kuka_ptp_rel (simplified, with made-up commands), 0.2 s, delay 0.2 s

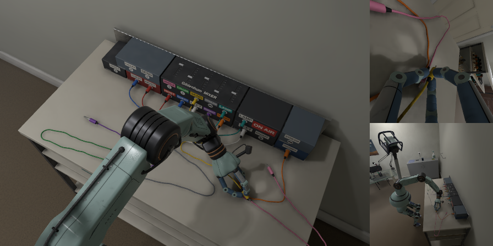R joints 7 60 78 119 -69 25, 469 -278 31, -29 -79 -53, -90 5 43, 9, tips 0 -13 146, 10 6 145, -11 7 146. Torso joints 234. Base. Camera 63 -262 1046, 46 24 -86, 48 -88 2

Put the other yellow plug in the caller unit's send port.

PTP_REL {A1 0.04, A2 -0.16, A3 0.16, A4 -0.03, A5 0.04, A6 0.00}
GRIP(0.0)
